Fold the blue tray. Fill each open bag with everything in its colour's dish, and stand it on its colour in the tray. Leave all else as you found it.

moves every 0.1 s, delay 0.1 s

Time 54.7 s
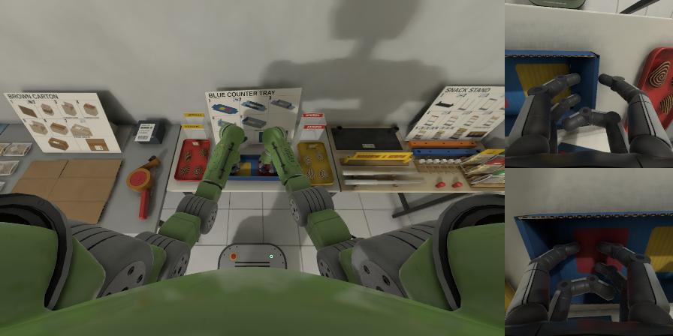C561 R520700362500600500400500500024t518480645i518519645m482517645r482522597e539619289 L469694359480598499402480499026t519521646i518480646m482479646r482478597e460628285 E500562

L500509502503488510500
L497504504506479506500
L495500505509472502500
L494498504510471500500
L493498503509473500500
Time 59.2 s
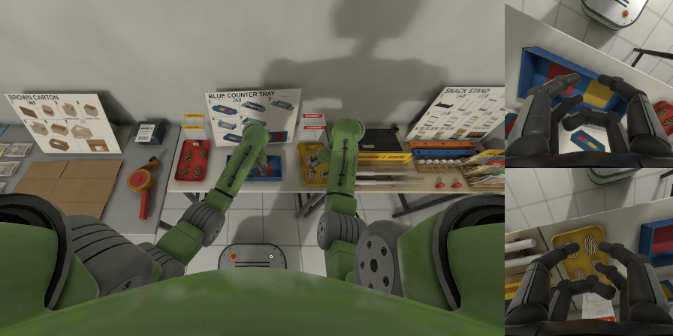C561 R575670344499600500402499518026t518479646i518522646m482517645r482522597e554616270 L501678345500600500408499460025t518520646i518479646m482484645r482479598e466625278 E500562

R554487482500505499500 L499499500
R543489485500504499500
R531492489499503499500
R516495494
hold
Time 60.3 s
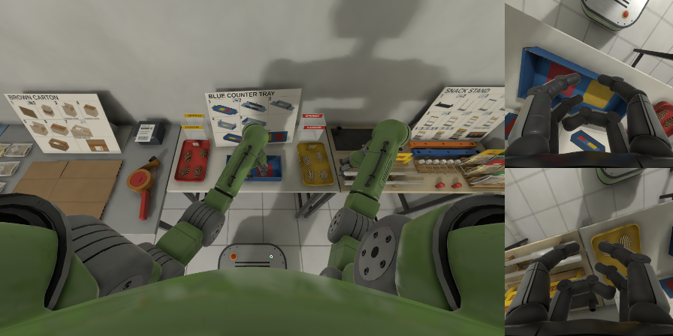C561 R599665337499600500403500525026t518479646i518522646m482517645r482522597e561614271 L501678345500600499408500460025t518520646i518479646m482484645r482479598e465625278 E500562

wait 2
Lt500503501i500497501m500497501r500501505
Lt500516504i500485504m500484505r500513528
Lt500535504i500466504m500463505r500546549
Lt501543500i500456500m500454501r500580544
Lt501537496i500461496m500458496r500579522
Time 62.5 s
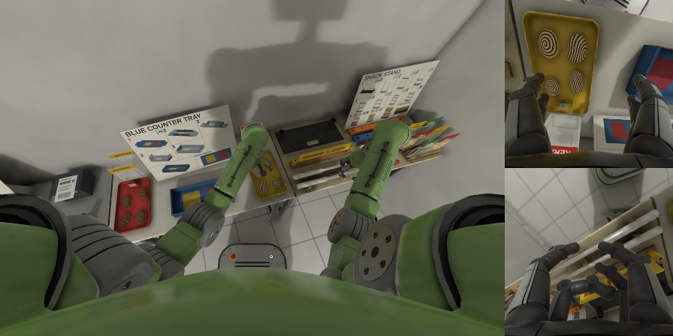C561 R598665336499600500403499525026t518479646i518522646m482517645r482522597e560614269 L500678344500600499408499460126t519574647i518426647m482426647r482574647e464625276 E500562

B509491485
hold
hold
hold
hold
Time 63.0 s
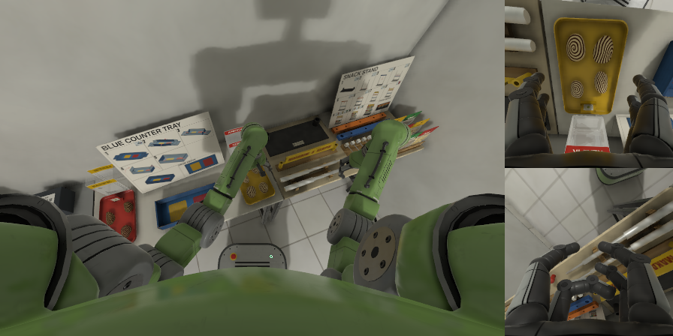C561 R599664337500600500403500525026t518479646i518522646m482517645r482522597e561614271 L501678345500600500408500460126t519574647i518426647m482426647r482574647e466625277 E500562

R503502502
hold
hold
hold
hold
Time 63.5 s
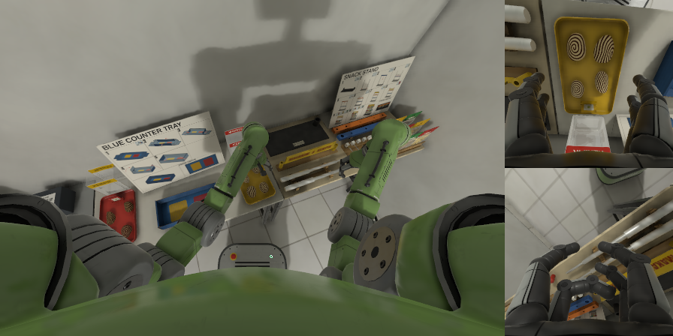C561 R598665337499600500403499525026t518479646i518522646m482517645r482522597e561614270 L501678345500600499408500460126t519574647i518426647m482426647r482574647e465625277 E500562

L498499498
L500500505t500495500i500505500m500505500r500496500
L501502518t500489500i500510500m500510500r500490500
L500508529500501500500t500488500i500512500m500512500r500489500
L500522532500503500500t500490500i500511500m500511500r500490500
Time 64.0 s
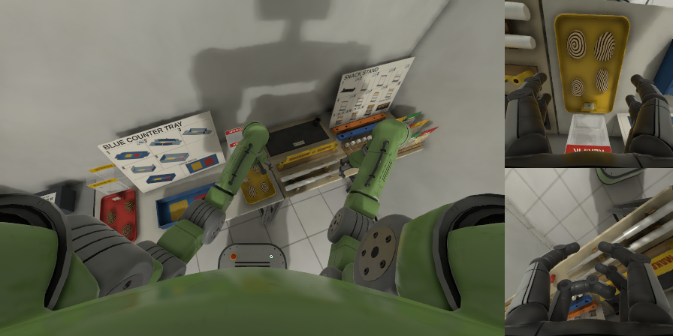C561 R599665337500600500403500525026t518479646i518522646m482517645r482522597e561614271 L501678348500600499408500460121t519568647i518432647m482432647r482569647e467624281 E500562

L500533527501505500500t500493500i500511500m500511500r500490499
L499534514502506500500t500495500i500511500m500511500r500490500
L498527503502505499500t500496500i500511500m500511500r500490500
L498514498502503499500t500494500i500510500m500510500r500489500
Lt500493500i500504500m500504500r500496500
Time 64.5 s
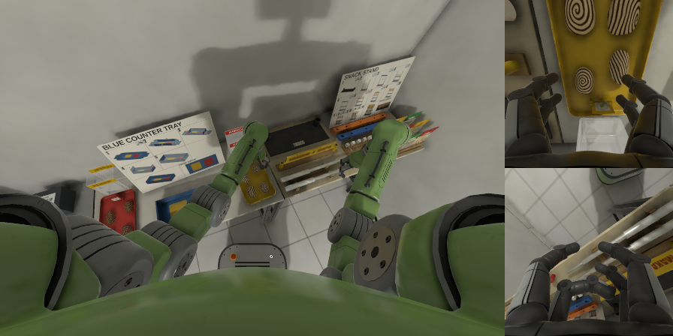C561 R599665337500600500403500525026t518479646i518522646m482517645r482522597e561614270 L501693359500600499405499468091t519556647i518449647m482449647r482553647e469624289 E500562

Lt500492500i500504500m500504500r500496500
Lt500501500i500502500m500502500
Lt500499500i500508499m500509499r500491499
Lt500499500i500501500m500501500r500498500
Lt500494500
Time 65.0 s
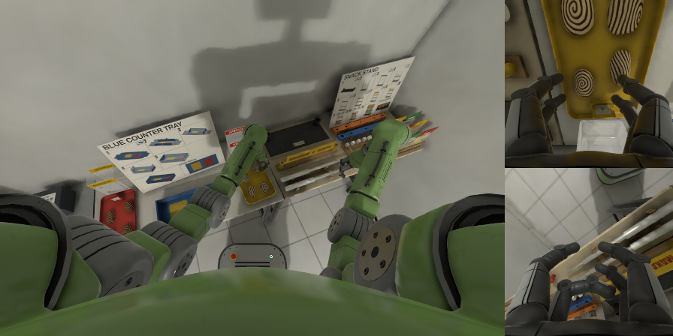C561 R599665337499600500403500525026t518479646i518522646m482517645r482522597e561614271 L501694359500600500405500469078t519550647i518456647m482457647r482544647e469625289 E500562

L499500499499499502500t500497500i500502500m500502500r500498500
L498502499497494507500t500498500i500499500m500499500r500501500
L497504499495490511500t500498500i500503500m500503500r500497500
L497505499495488512500t500499500i500498500m500497500r500502500
L498505498495489511500m500498500
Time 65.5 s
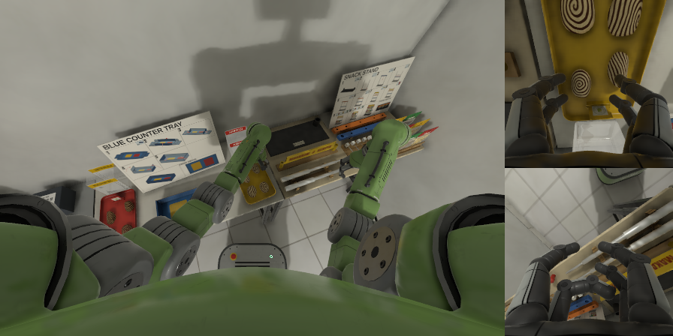C561 R599665337500600500403500525026t518479646i518522646m482517645r482522597e561614271 L501695359491600496408490462071t519545647i518458647m482458647r482542647e472622293 E500562

L498504498497494507500
L497503497
L491502494
L486500491
L484498491
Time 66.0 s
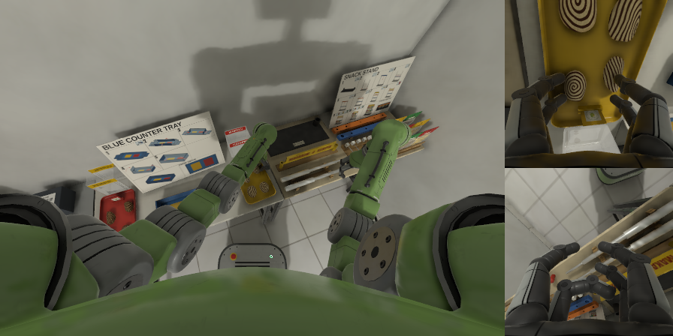C561 R599665337499600500403500525026t518479646i518522646m482517645r482522597e561614270 L498698357482598490414479453072t519544647i518457647m482457647r482544647e475618297 E500562

L487498493501500498500
L497497498503500494500
L506496502505501490500
L512496506507504488500
L512498506506507489500
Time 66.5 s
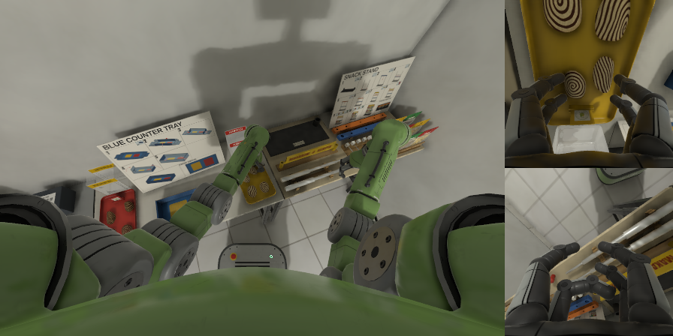C561 R599665337499600500403500525026t518479646i518522646m482517645r482522597e561614271 L496696356490599494412488453072t519544647i518456647m482456647r482544647e470623290 E500562

L507498504503505493500
hold
hold
hold
hold
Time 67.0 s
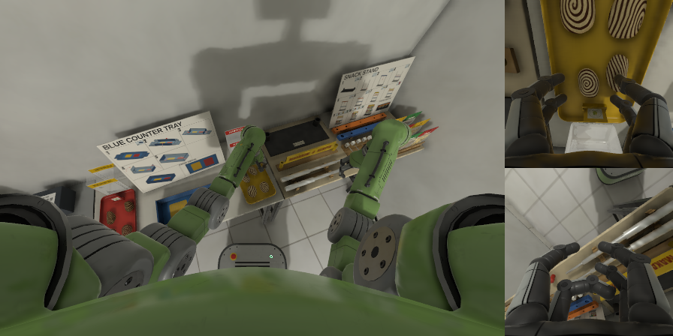C561 R599665337500600500403500525026t518479646i518522646m482517645r482522597e561614271 L499696358500600500409500459072t519544647i518456647m482456647r482544647e468625288 E500562

hold
hold
hold
hold
hold
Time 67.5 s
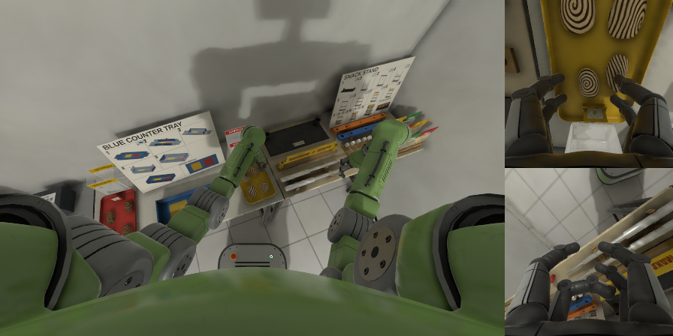C561 R599665337500600500403500525026t518479646i518522646m482517645r482522597e561614271 L499696358500600500409500459072t519544647i518456647m482456647r482544647e468625288 E500562

hold
hold
L500500499i500500499m500500499r500500499
L500502498501501500500t500495493i500506492m500506492r500494492
L500504498500503500500t500491488i500511484m500511484r500488484
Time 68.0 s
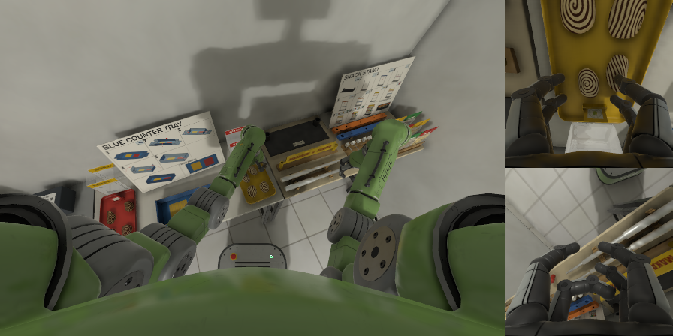C561 R599665337500600500403500525026t518479646i518522646m482517645r482522597e561614271 L500696358500600500409500459072t519544647i518457646m482457646r482544647e468625288 E500562

L500506498500503500500t500488485i500511486m500511486r500489486
L500507499500503500500t500490490i500510492m500510492r500490492
L499509498t500493495i500503497m500503497r500497497
L499509499i500504499m500504499r500497499
L499510499501501499500t500497499i500504499m500504499r500496499
